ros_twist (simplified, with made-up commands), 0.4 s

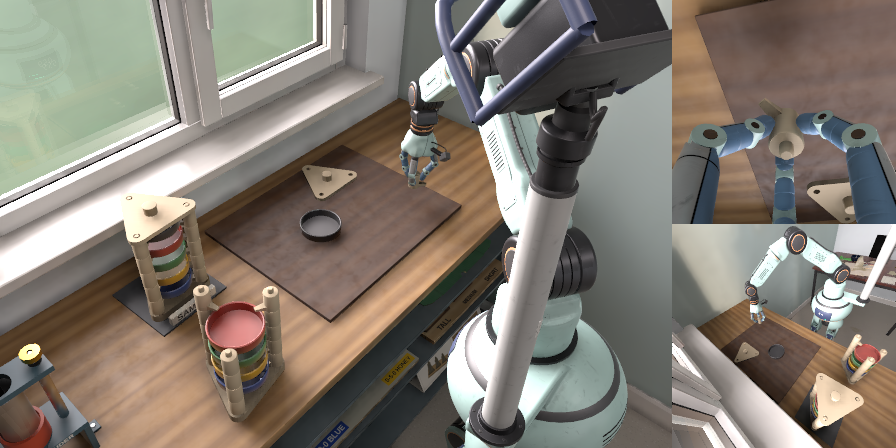R 484 -333 99, 1 -1 -100, 62 79 0, 23, tips 0 -18 146, 18 10 146, -17 11 146. Base. Camera -195 761 1041, 50 -56 -66, -74 -67 2

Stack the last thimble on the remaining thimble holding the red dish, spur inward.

twist: {linear: {x: -0.034, y: 0.183, z: 0.126}, angular: {x: 0.00, y: 0.02, z: 0.48}}
gripper: {position: 0.008}
thumb: {thumb_x: 0.000, thumb_y: 0.000, thumb_z: 0.000}
index: {index_x: 0.000, index_y: 0.000, index_z: 0.000}
middle: {middle_x: 0.000, middle_y: 0.000, middle_z: 0.000}
cmd_vel: {linear: {x: 0.000, y: 0.000}, angular: {z: 0.000}}
